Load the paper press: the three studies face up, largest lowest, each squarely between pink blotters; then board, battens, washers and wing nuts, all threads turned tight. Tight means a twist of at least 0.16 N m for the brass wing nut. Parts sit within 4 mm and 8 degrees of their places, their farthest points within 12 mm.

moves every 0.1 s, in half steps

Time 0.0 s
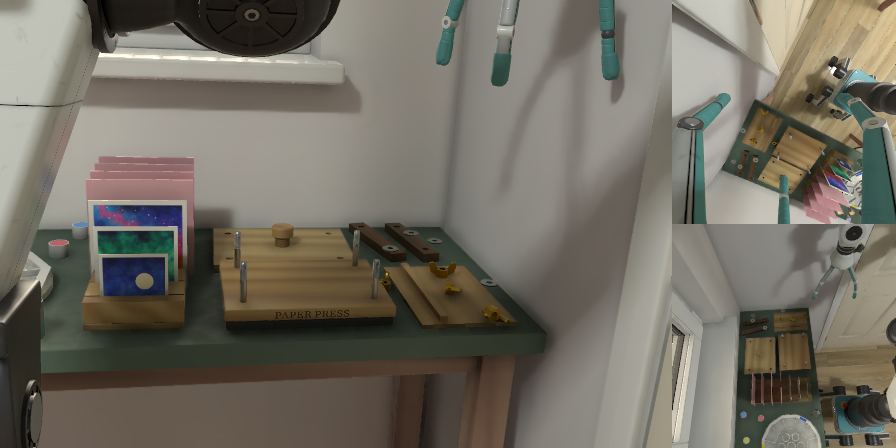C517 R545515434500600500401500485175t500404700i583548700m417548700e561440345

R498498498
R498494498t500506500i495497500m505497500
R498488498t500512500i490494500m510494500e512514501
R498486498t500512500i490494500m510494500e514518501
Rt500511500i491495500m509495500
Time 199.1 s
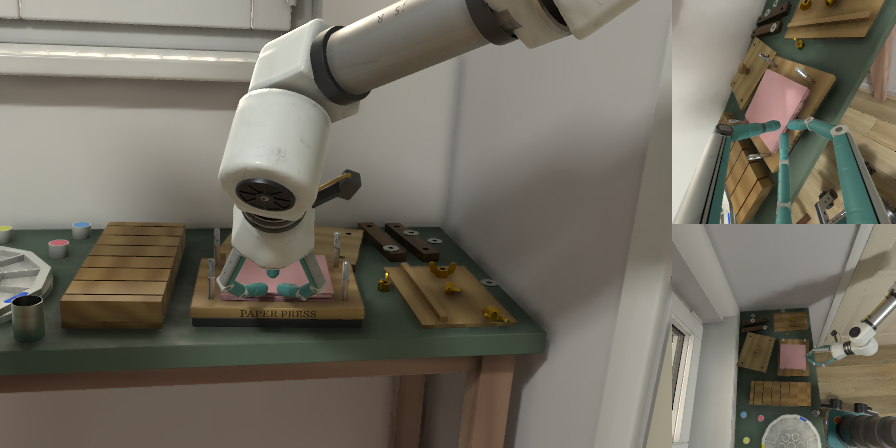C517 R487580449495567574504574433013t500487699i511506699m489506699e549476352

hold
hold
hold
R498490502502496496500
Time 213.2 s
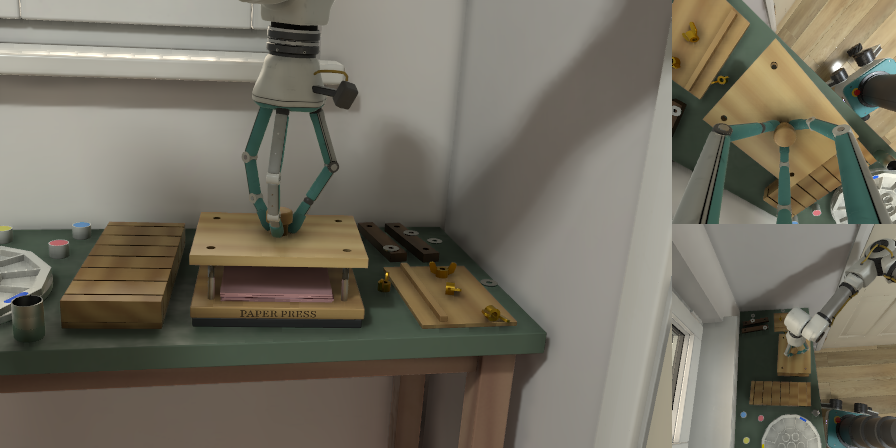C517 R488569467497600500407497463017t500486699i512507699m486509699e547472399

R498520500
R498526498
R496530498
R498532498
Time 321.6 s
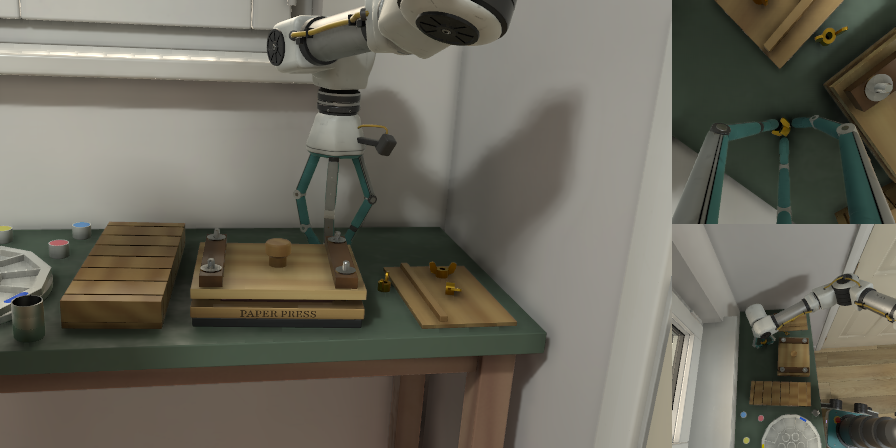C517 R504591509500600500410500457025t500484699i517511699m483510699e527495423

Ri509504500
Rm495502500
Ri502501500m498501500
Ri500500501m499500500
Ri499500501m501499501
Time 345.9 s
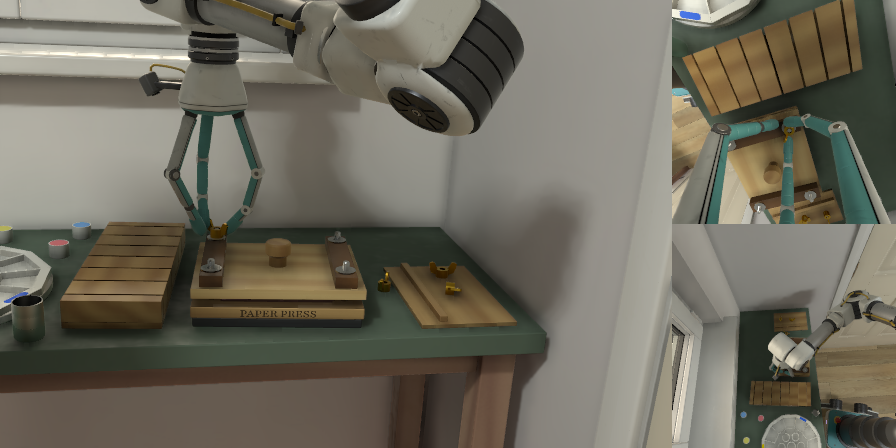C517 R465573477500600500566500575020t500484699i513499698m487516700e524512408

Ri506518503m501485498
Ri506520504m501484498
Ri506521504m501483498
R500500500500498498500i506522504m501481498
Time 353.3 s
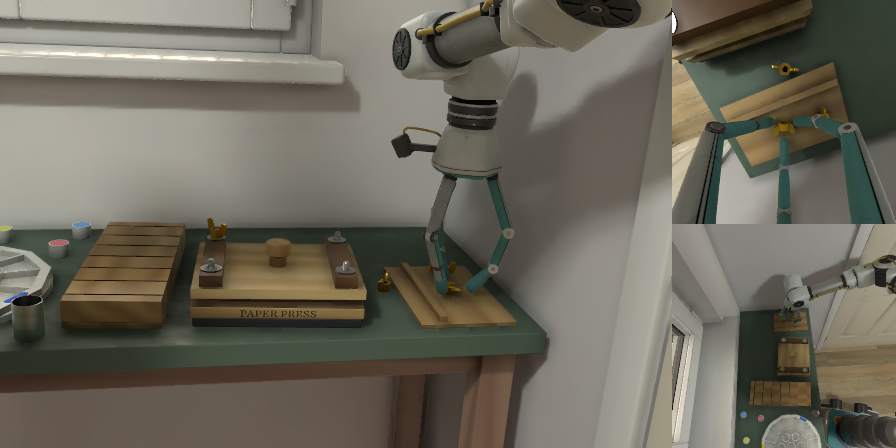C517 R544588476500600500566500575033t500477699i520512699m480512700e548488387

R498508498t500505500i496497500m505497500
hold
Rt500505500i496497500m505497500
Rt500505500i496498500m505497500
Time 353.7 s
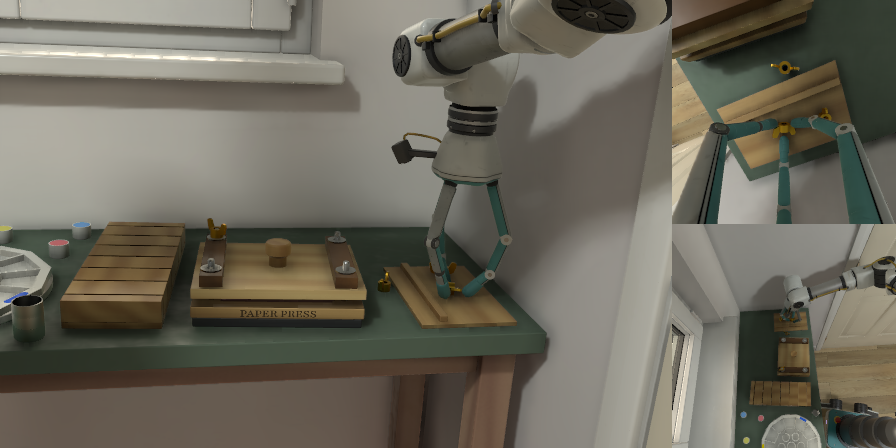C517 R544589476500600500566500575023t500482699i516509699m485509700e547489388

Rt500505500i496498500m505497500
Rt500505500i496498500m505497500
Rt500499500i500499500m505497500
Rt500499500m505497500
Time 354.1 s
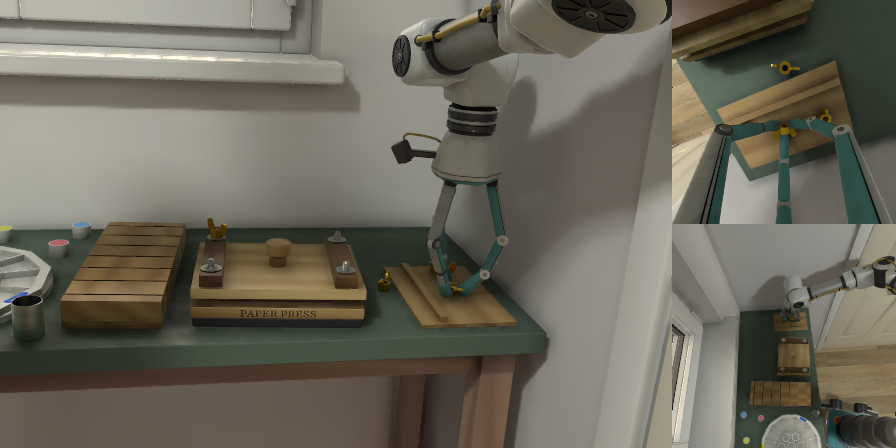C517 R544589476500600500566500575014t500486700i514508700m491505700e547489388

Rm505497500
Rm505497500
Rt500503499i496498499m503498499
Rt500508497i490495496m507496496
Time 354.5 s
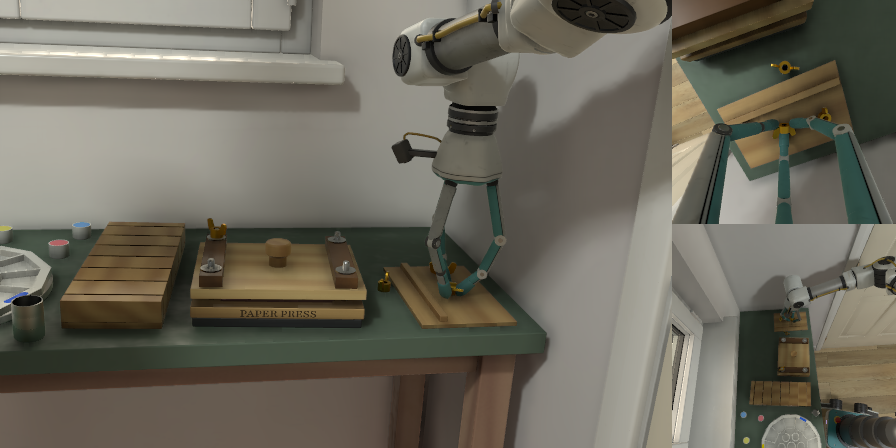C517 R544589476500600500566500575013t500485700i515508700m494504700e547489388

Rt500511496i486493495m511493494
hold
Rm511493495
hold
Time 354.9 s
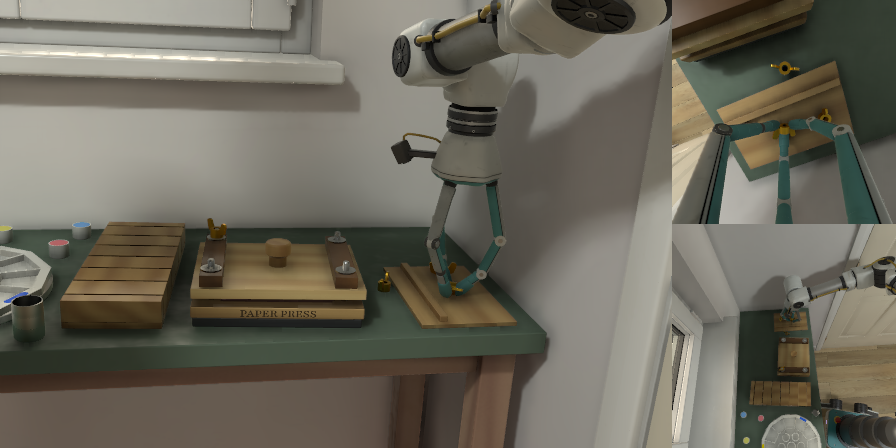C517 R544590476500600500566500575010t500487699i513507699m495503699e547489388

Ri488492496
hold
hold
R498494498
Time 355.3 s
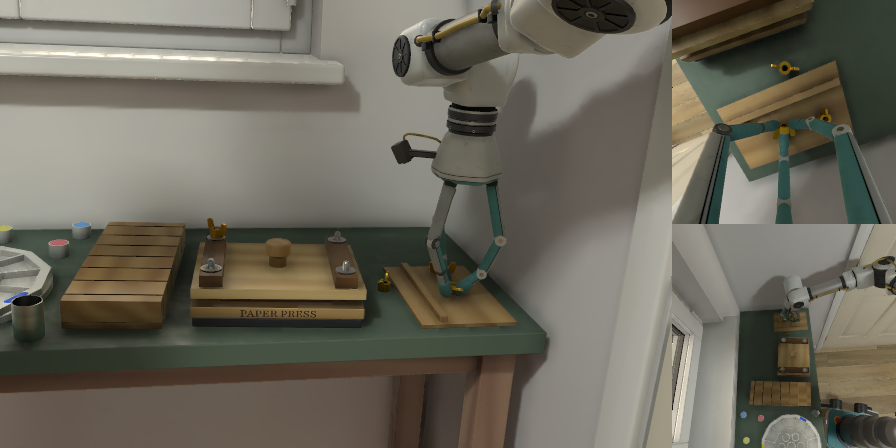C517 R544590476500600500566500575010t500486699i513507699m495503699e547489388

R498488500
R498476500
R498468500
R498470498
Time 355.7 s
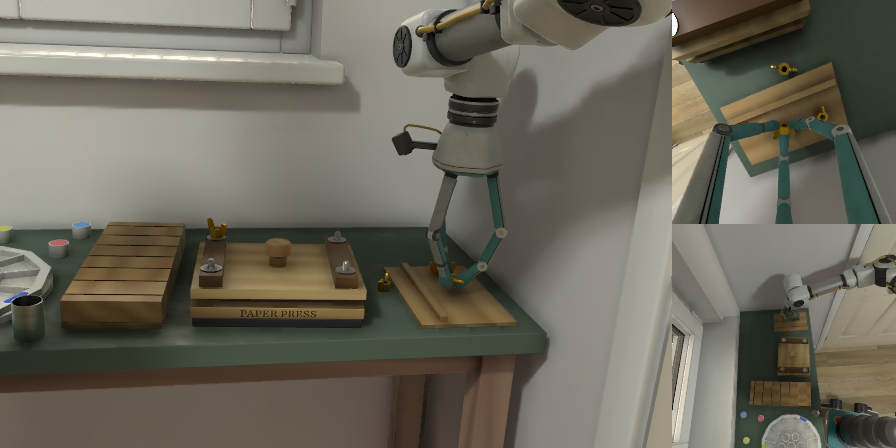C517 R544587476500600500566500575010t500487699i512507699m495503699e548488387

R498476498
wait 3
R498496498
hold
hold
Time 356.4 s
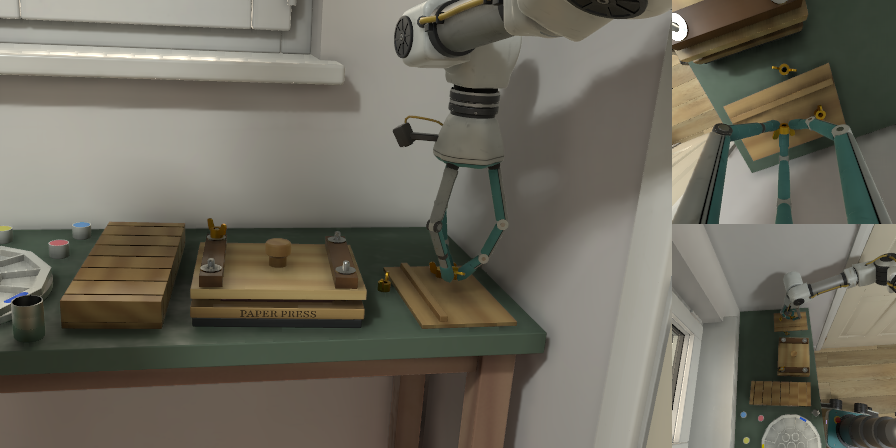C517 R544584476500600500566500575010t500487699i512507699m495503699e548486387

R496494498
Ri489491495m511494495e504500502
Re506506500
R498496498e508514499
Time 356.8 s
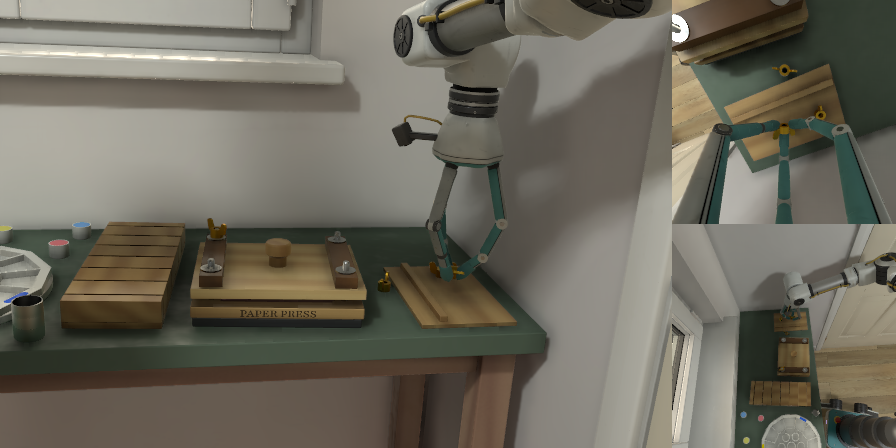C517 R543584476500600500566500575010t500487699i513507699m495503699e549486387

Re508518497
R500496498e508520497
Re508520499
R498498498
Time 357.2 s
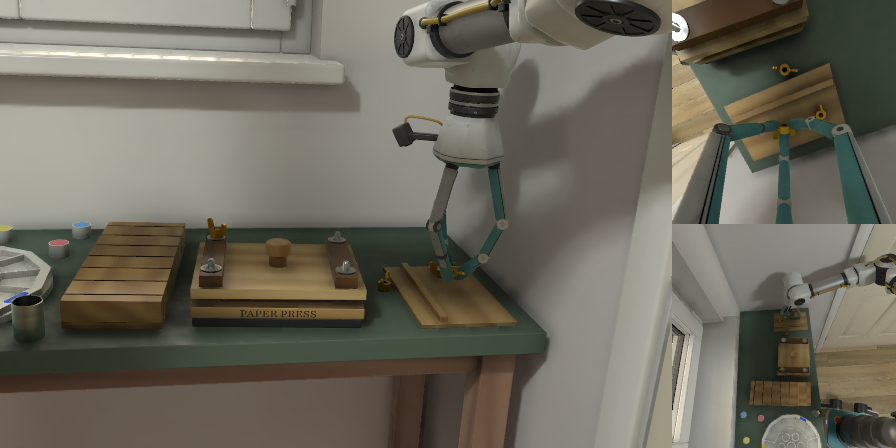C517 R544584476500600500566500575010t500487699i513507699m495503699e551489386

hold
hold
hold
hold
R489496509500496500500
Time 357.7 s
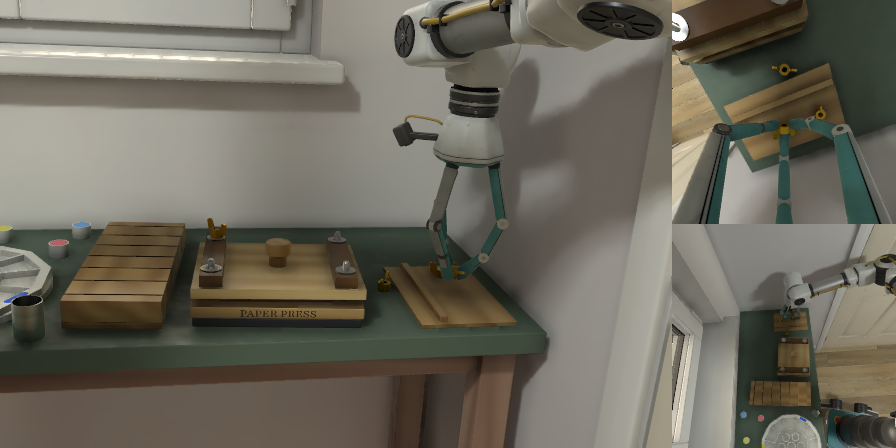C517 R544584476500600500566500575010t500487699i513507699m495503699e551490386

R478492522500490500500
R454490549500476500500
R434492573500462498500t500508498i488492495m509495497
R417498592500450498500
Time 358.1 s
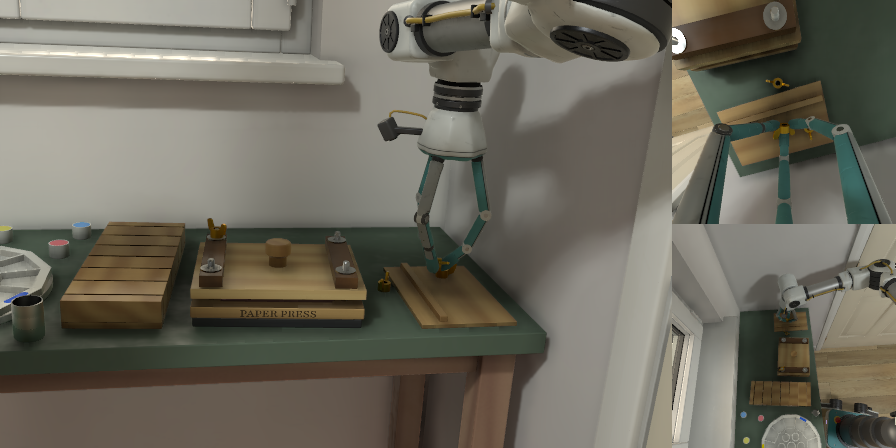C517 R538583483499600500556500583009t500487699i513507699m496503698e548496392

R410504602500444498500
R408512604500440498500
R410516602500442498500
R419520590500450498500
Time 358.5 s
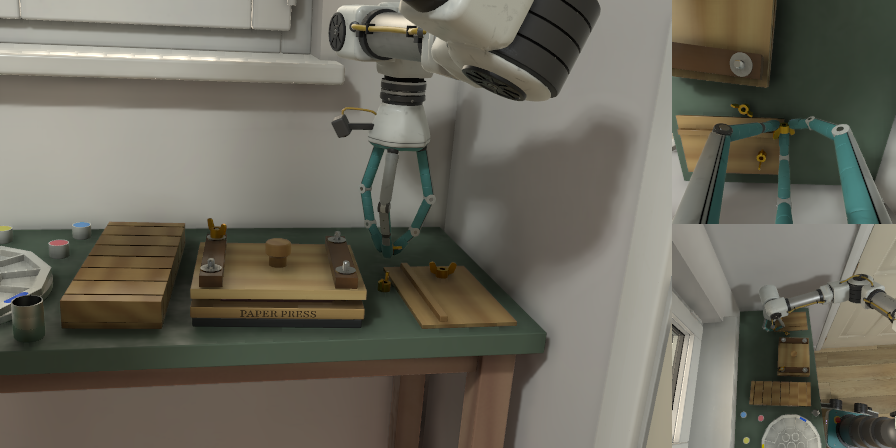C517 R523586501500600499525501597009t500486699i513507699m496503699e536505410

R434524575502462498500
R456524549502478500500
R476520524502490500500
R491514507
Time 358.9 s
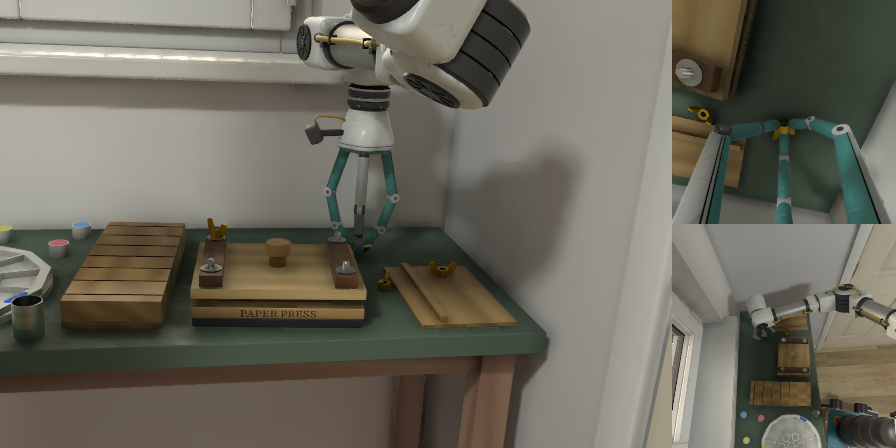C517 R514590511500600499509501600009t500486699i513507699m496503699e527509420

R496510500
hold
Ri488491495m507495497
hold
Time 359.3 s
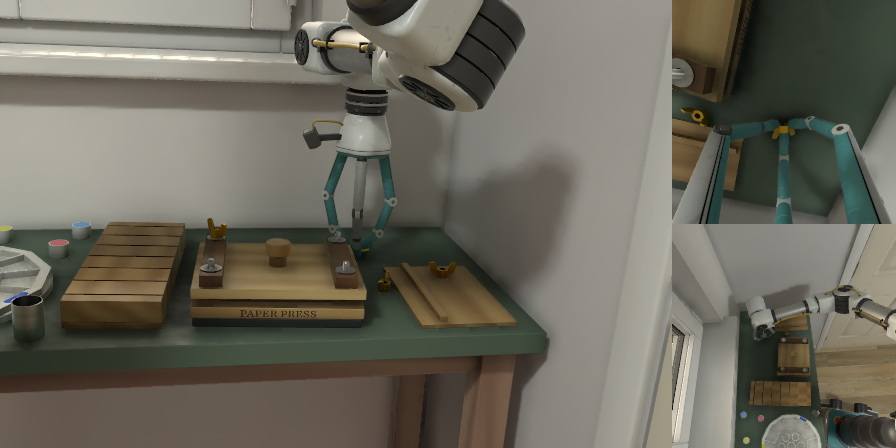C517 R513591512500600500508500600009t500485700i513506699m496502699e527509421

hold
Rt500505499i494496498m504498499
Rt500501500i500501500m500501500
Rt500499500i501501500m499501500
Rt500498500i501501500m498501500
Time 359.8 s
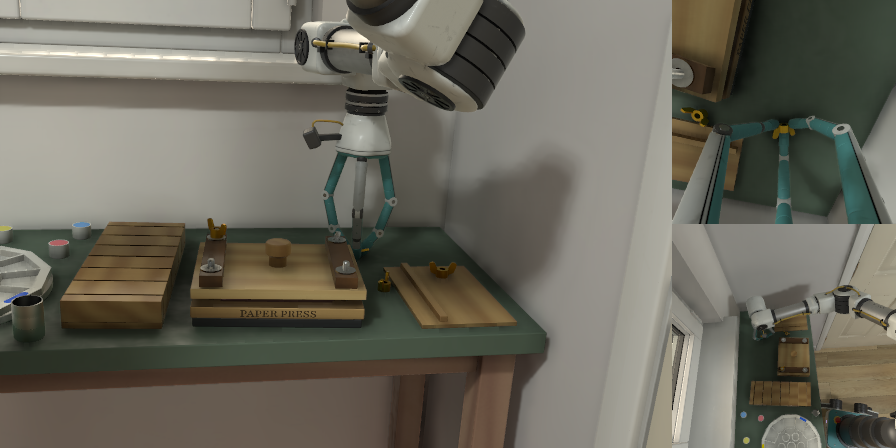C517 R513591512500600500508500600011t500485700i514507699m495503699e527509421

Rt500497500i502500500m498501500
Rt500496500i502501500m497501500
Rt500490500i508505500m487507500
Rt500488500i509507500m486508500
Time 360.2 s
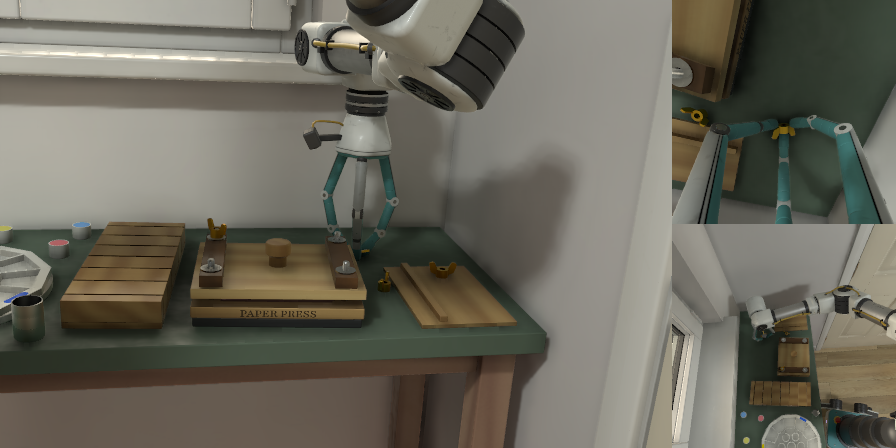C517 R514591512500600500508500600016t500483699i515507699m492504699e527509421

Rt500488501i509507501m489507501
Ri506505501m496503501
Rt500499500i500501500m501500500
Rt500506498i492495498m507496498
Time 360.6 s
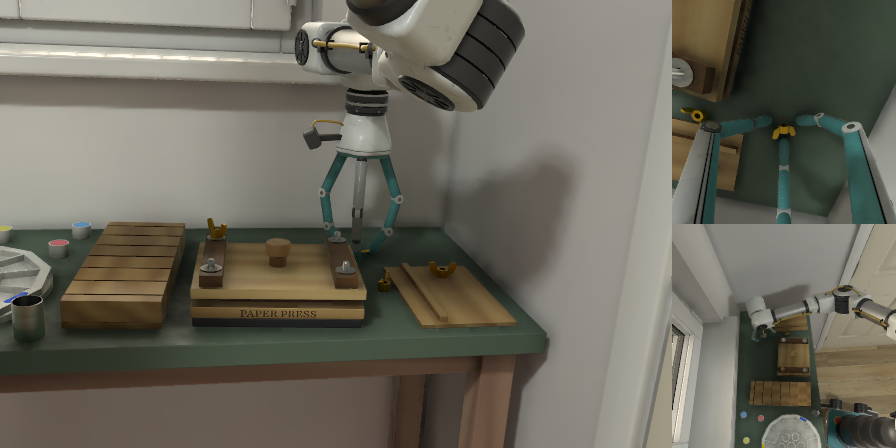C517 R514591512500600500508500600039t500472699i524514699m480511699e527509421

Rt500511497i486492496m512493496
Rt500510498
R502494500495500510500t500507499i492495498
R510488503486500529500t500495503i508504504m489506504
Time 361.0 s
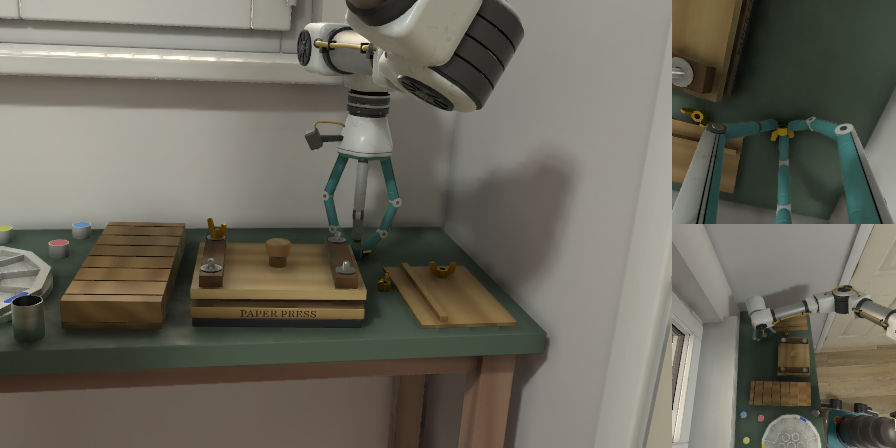C517 R514592511499600499508501600014t500483697i511507696m491505696e526509421

R516484505479500545500t500493503i510506504m487508504
R516484507476500550500i510506503
R512486507478500549500t500498500i503502500m496502501
R504488502486500533500m498501501
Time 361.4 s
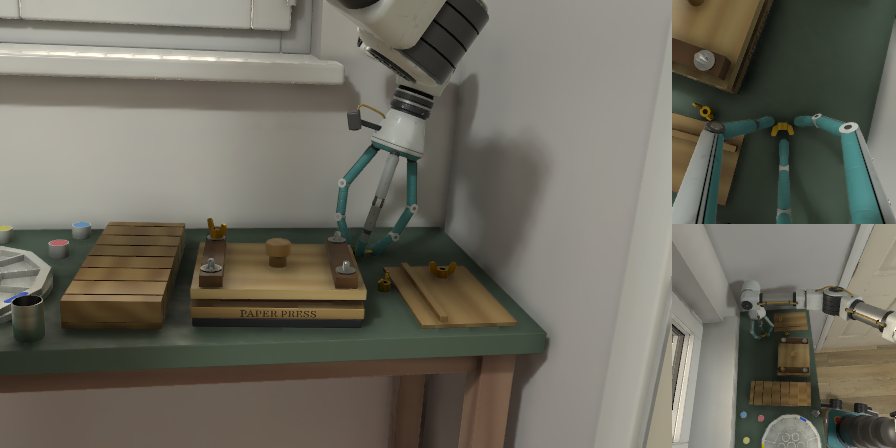C517 R515589512469594485506518598035t500476700i521512699m479512699e520505432

R498492498493500518500i499499500
hold
Rm501500499
hold
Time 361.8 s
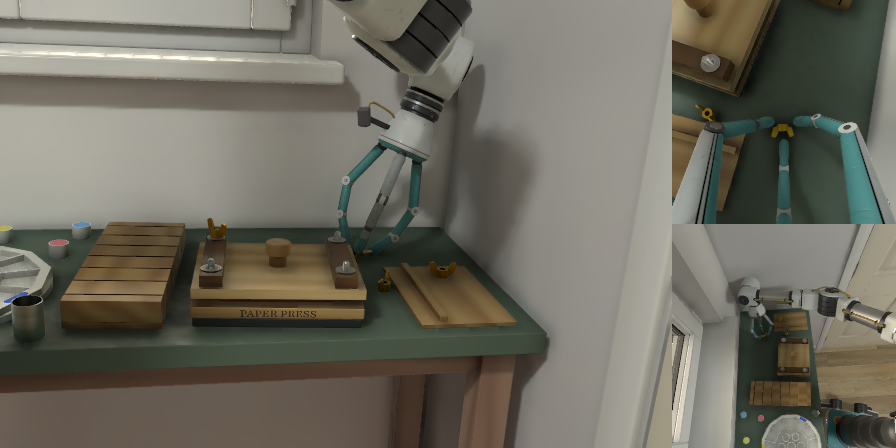C517 R515589512465592483505520598035t500476699i520512699m479512699e517503436

R498496498m501499500
hold
hold
R500498496500488500500
R502500496500480500500t500502500i498499500m503499500
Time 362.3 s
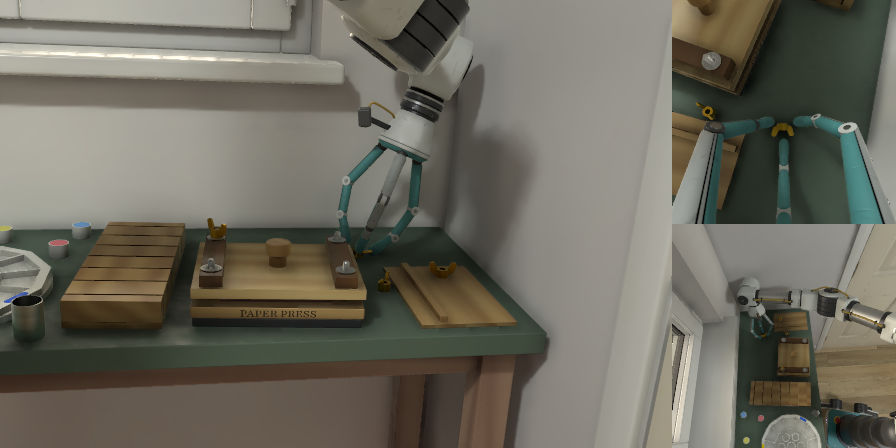C517 R515589512465592482501520598034t500476699i520512699m480511700e516503437

R500500496500480500500t500504500i496498500m505497500
R500502496t500504500i496498500
Rt500504500i496498500m505497500
R498500496t500504500i496497500m505497500
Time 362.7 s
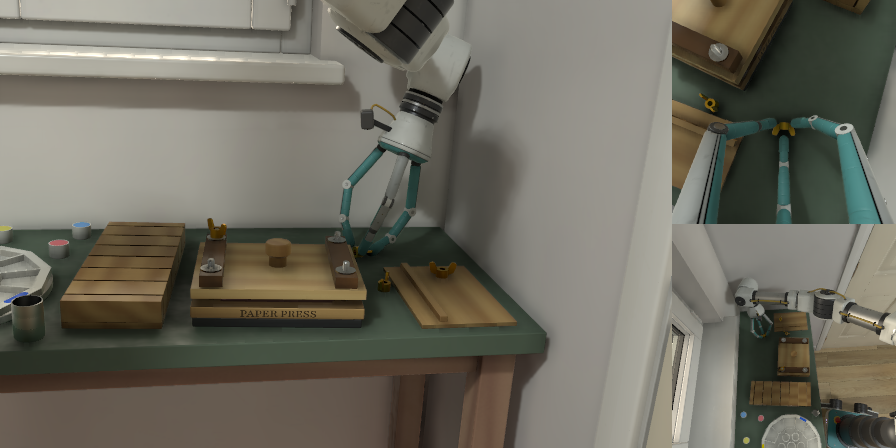C517 R516590512466592479495520598023t500481699i516509699m486508700e513501440

Rt500505500i496497500m505497500
R496500496t500505500i496498500m505497500
Rt500499500i500501500m505497500
R496498494502500496500i501501500m505497500
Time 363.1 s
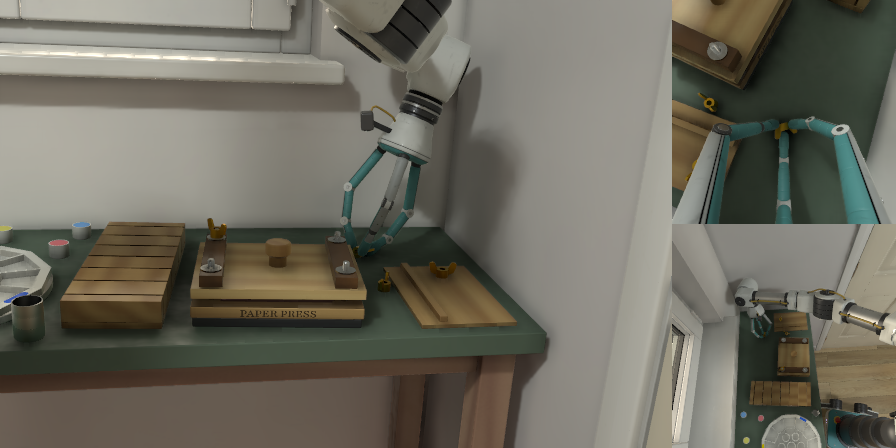C517 R516590512467592479495520598014t500484699i513508700m492505700e512501440

R492496493507500488500m505497500
R489492489514500479500m505497500
R485490487520500467500t500504499i495497498m504498498
R481488485525500458500t500509498i490494497m508495496e568522417
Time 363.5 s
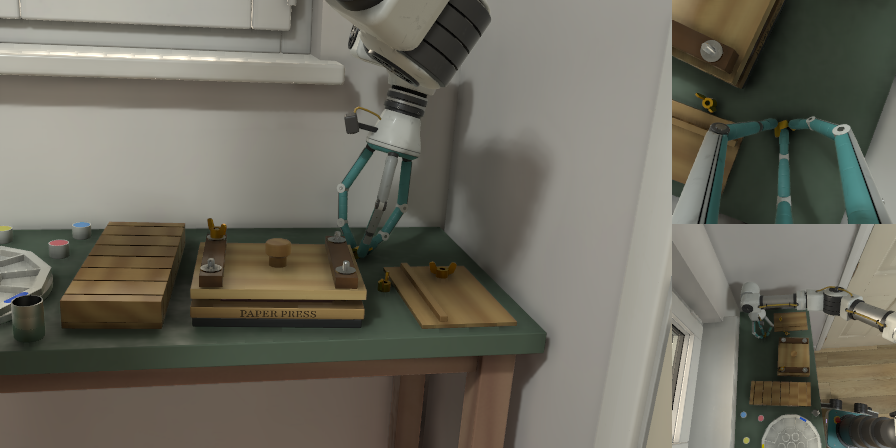C517 R515590511480597487497512599011t500483699i512507699m497502699e520505431

R475490484527500454500i490494497
R471492484530500452500t500507498i493495498
R471494484530500452500m507495496
R473496484529500454500t500508498i493494497m508494496
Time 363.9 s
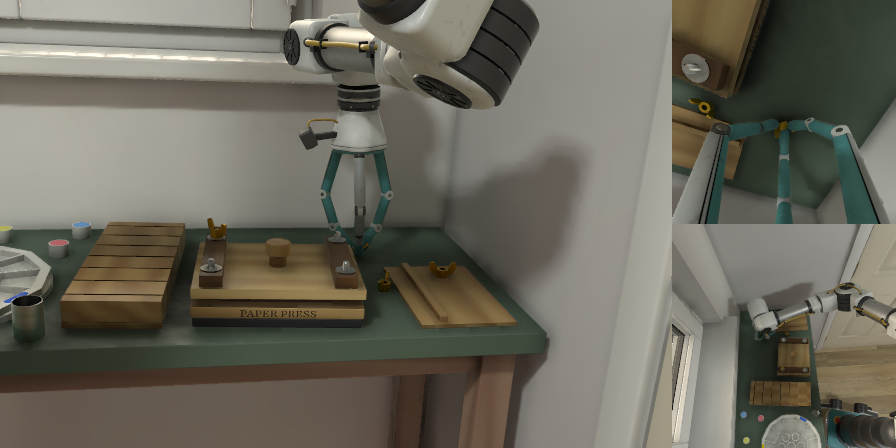C517 R514589510506600502498498600009t500484699i510507699m497502699e529508419

R475498486527500458500
R479500488525498462500t500505498i495496498m506495497
R485500491516498473500t500502499i498498499m503498499
Rt500499500i500501500m499500500
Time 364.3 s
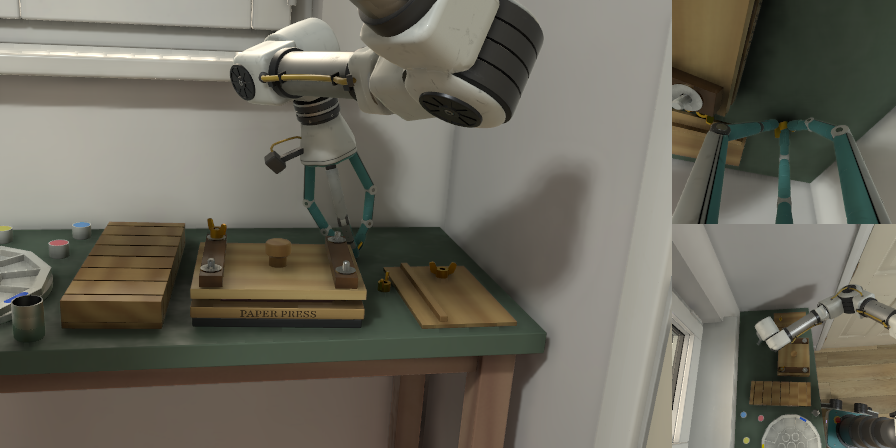C517 R512589509529594517495483598009t500483699i511507699m497503699e530512414

R496498498502500494500t500499500i501501500m499501500
Rt500498500i502501500m498501500
Rt500498500i502501500m498501500
Rt500496500i504502500m497502500
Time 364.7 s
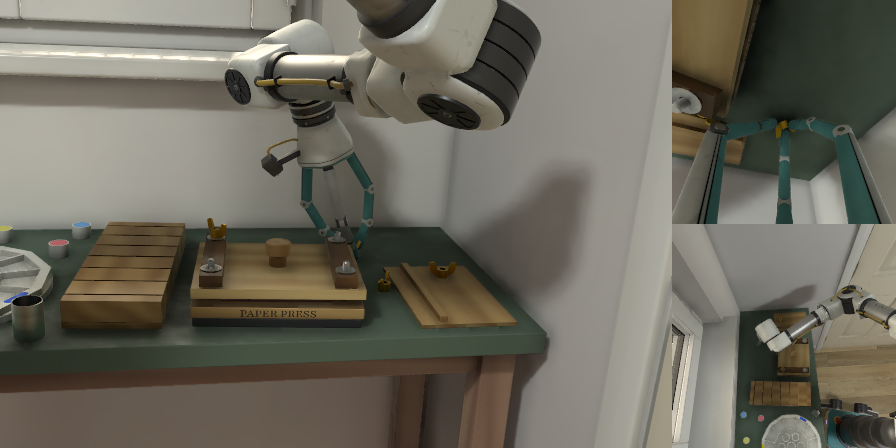C517 R512589509531593518495483598014t500481699i513508699m494504699e529512414

Rt500491500i508504500m487507500
Rt500493500m485508500
Rt500497500
Rt500502500i502501500
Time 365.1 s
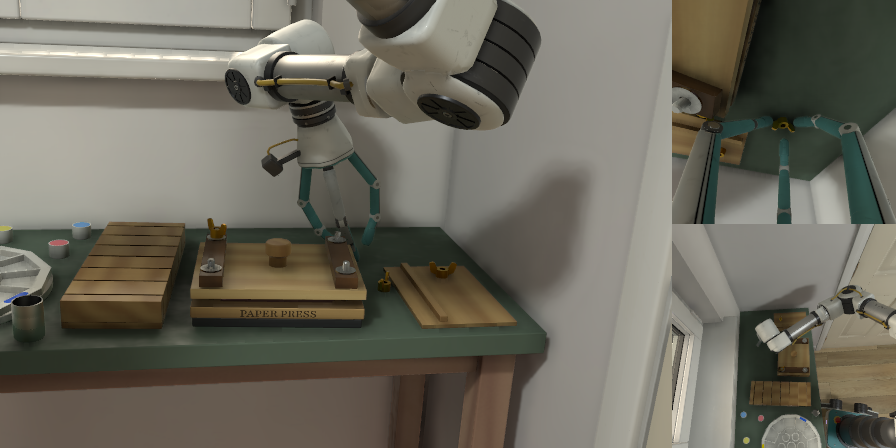C517 R512589509531594518495483598036t500474699i520512699m480512699e529512414

hold
hold
hold
hold
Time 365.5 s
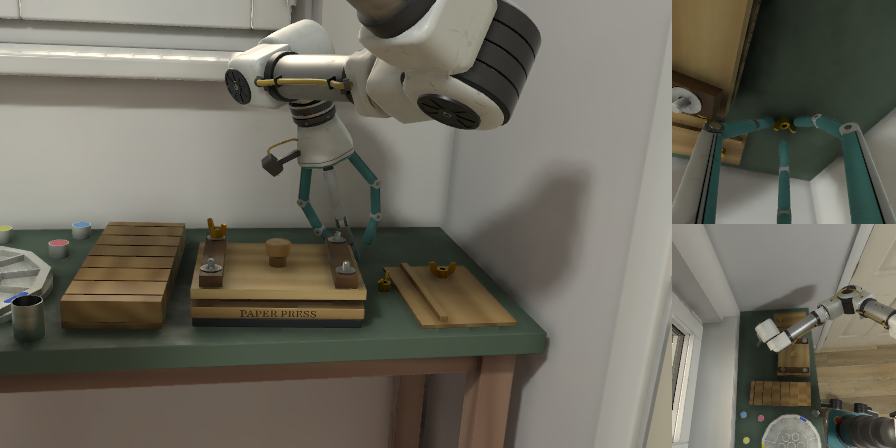C517 R512589509531594518495483598035t500476699i520512699m479512699e529512414

R502498500493500512500
R508496505484500527500
R514494507477500540500
R515494509472500550500
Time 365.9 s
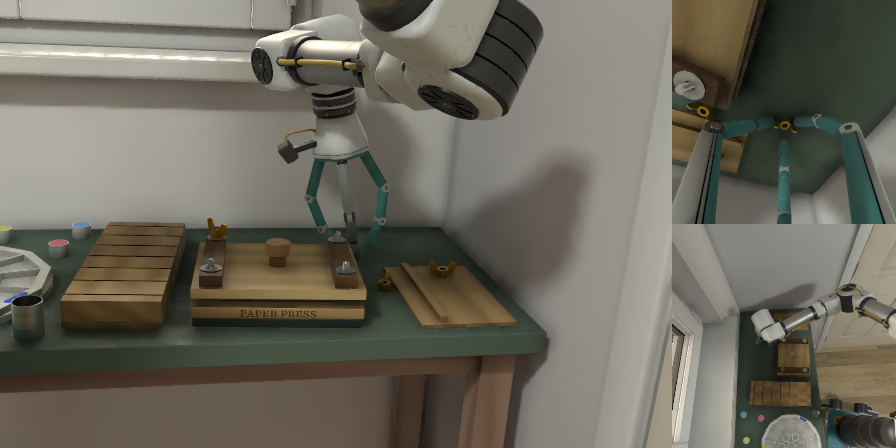C517 R512589509519598510497490599035t500476699i520512699m479512699e530510416

R512494507477500542500
R504494504
hold
hold
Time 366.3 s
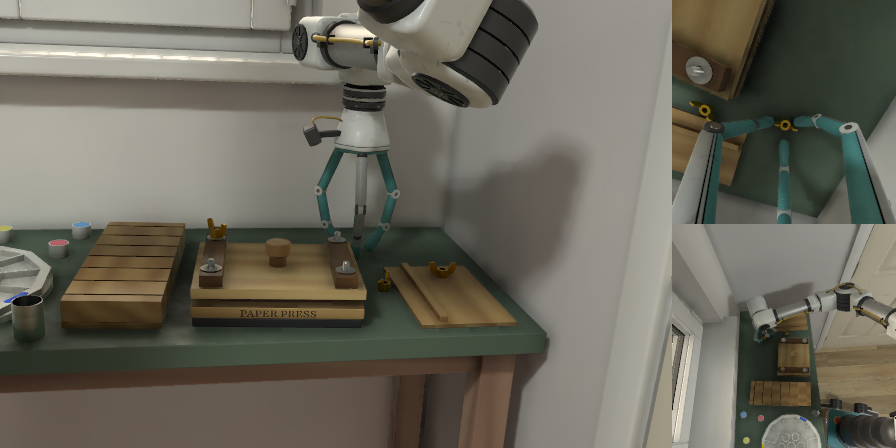C517 R513589510500600500498500600035t500476699i520512699m479512699e529508419

hold
hold
R498498498500506500500
R496498498500514500500
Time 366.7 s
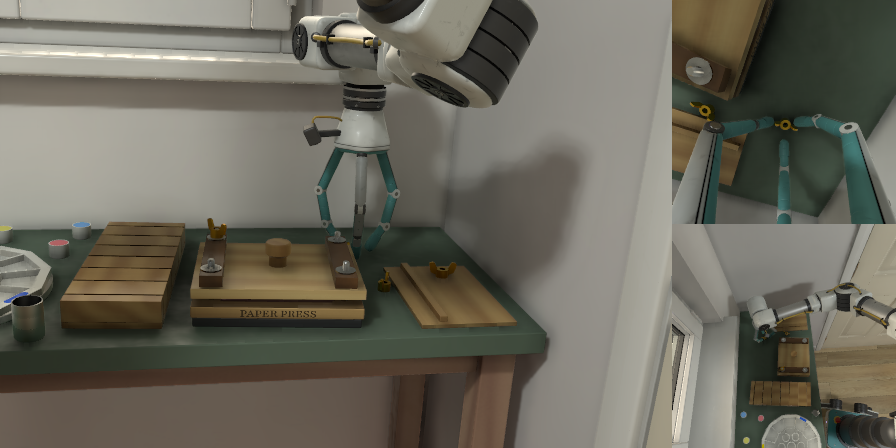C517 R513589510500600500499500600035t500476699i520512699m479512699e529508419

R494498498500524500500
R492498499500532500500
R492500499500536500500
R492504497500534500500
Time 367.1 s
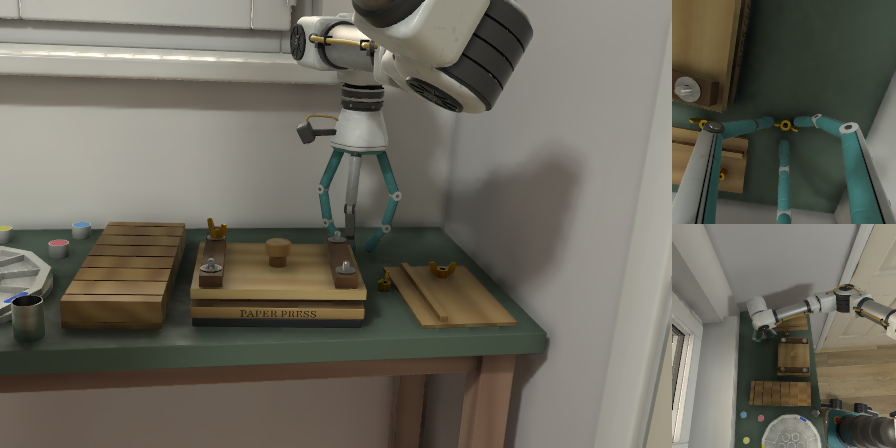C517 R512590510500600500518500598035t500476699i520512699m479512699e528509419

R494506498500524500500
R496508498t500502500i499499500m501499500
Rt500504500i497498500m503498500
hold
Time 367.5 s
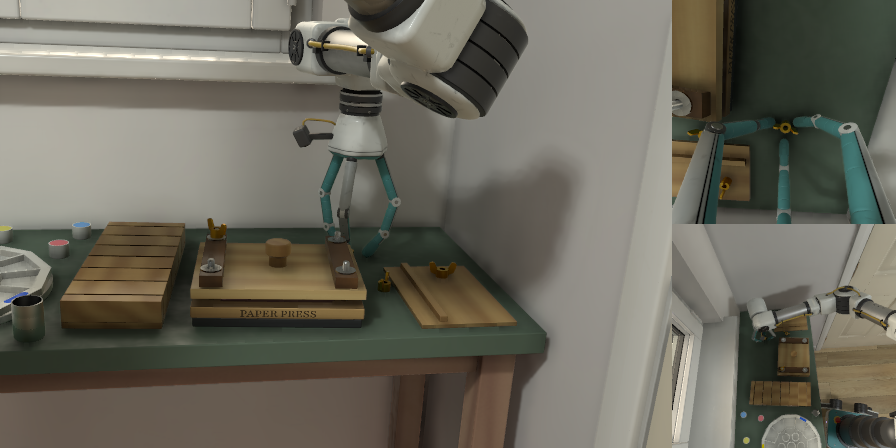C517 R511591510500600500525500597031t500479699i519511699m481511699e527511419

Rt500504500i497498500m503498500
Rt500504500i497498500m503498500
Rt500504500m503498500
Rt500500501i497498500m503498500
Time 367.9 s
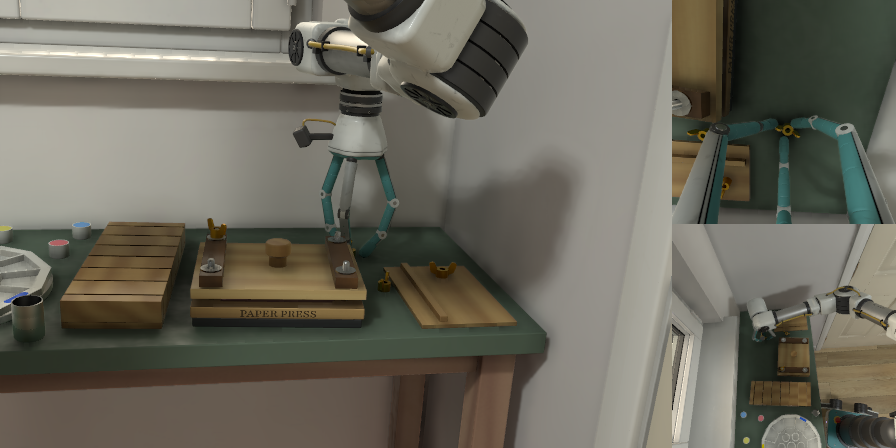C517 R511591510500600500525500597023t500483699i516509699m484509699e527511419

Rt500498500i501501500m503498500
Rm503498500
Rm503498501
Rm503498500
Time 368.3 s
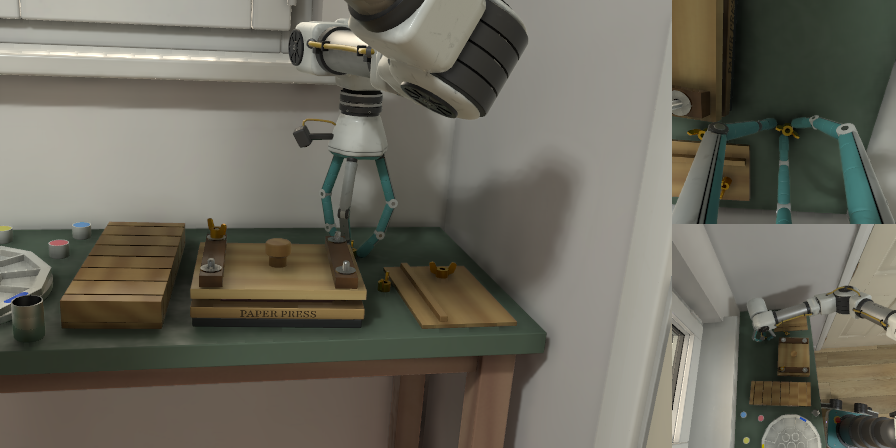C517 R511591510500600500525500597023t500481699i517510699m487507699e527511419

Ri501500500m504498500
Rm505497500
hold
Rm504498500
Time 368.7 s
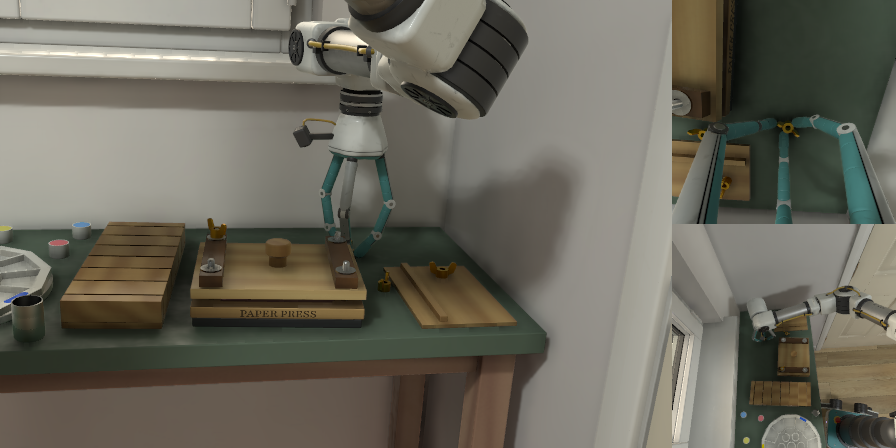C517 R511591510500600500525500597020t500481699i518510699m492505700e527511419

Rm505497500
hold
Rt500502499i497498499m504498498
Rt500507498i491495497m508496496
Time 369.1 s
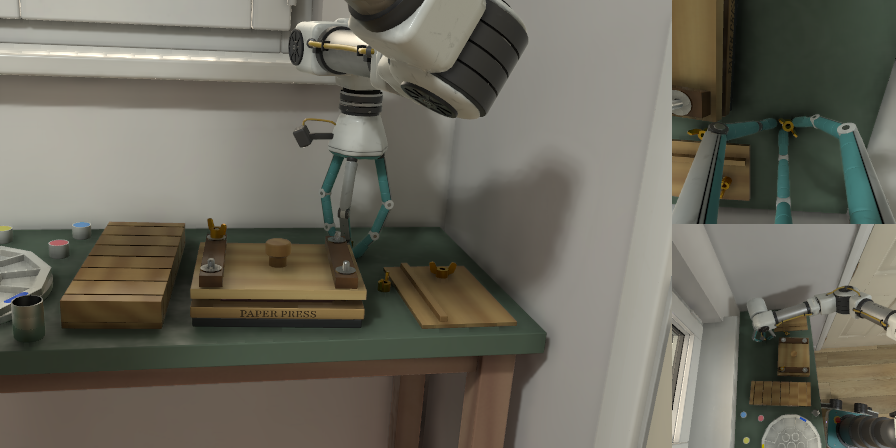C517 R511591510500600500525500597018t500481699i519511699m495502700e527511419

Rt500510497i486492496m512494494
Rt500509498i486492496
Rt500505499i488493496
Rt500499500i492495497m506503498
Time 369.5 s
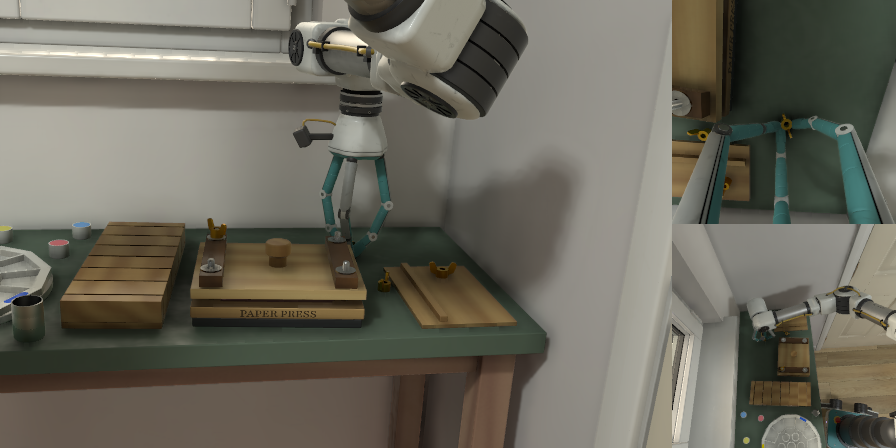C517 R511591510500600500525500597010t500489697i515509699m498495697e527511419

Rt500503499i489492496m509501497
Rm509502497
Rt500503499i490492496
Ri490491496
